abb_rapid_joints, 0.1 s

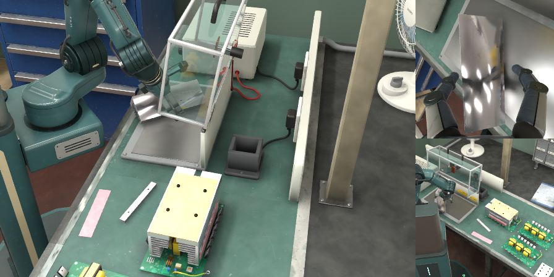R joints -27 104 4 134 39 58 -2, 349 -95 62, 48 26 -84, -8 -94 -34, 91, tips 0 -50 122, 10 49 123, -10 63 120. Torso joints 507. Camera -169 -1097 838, 42 65 -63, 85 -53 1
MoveAbsJ [-27.4,103.5,3.5,134.2,38.8,58.3,-1.7], vmax, fine, tool0;
g_MoveTo 91.0;
Set_thumb [0.0,-49.7,122.3];
Set_index [9.7,48.9,123.1];
Set_middle [-9.7,62.6,120.2];
Set_torso [506.6];

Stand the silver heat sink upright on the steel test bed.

MoveAbsJ [-29.3,100.5,-1.5,132.1,33.0,57.0,7.5], vmax, fine, tool0;
g_MoveTo 86.3;
Set_thumb [0.0,-50.0,122.2];
Set_index [9.7,49.4,123.0];
Set_middle [-9.7,50.6,123.2];
